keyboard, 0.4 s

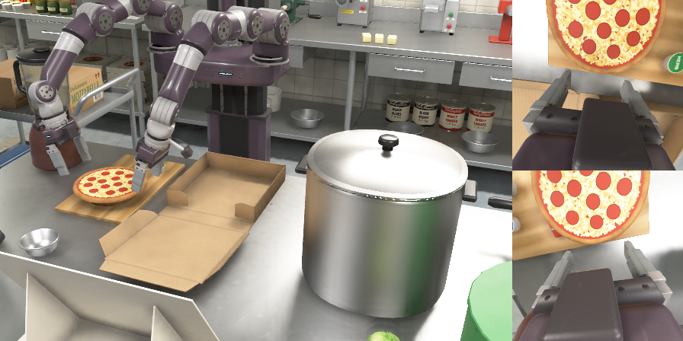R -523 733 1492, 31 94 -11, -36 0 -93, 94. L -300 735 1406, -30 95 11, 35 0 94, 94. Base. Camera 1681, 0 45 89, 100 -1 0

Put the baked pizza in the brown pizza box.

R> d7 f41 s7 L> a9 f38 w1
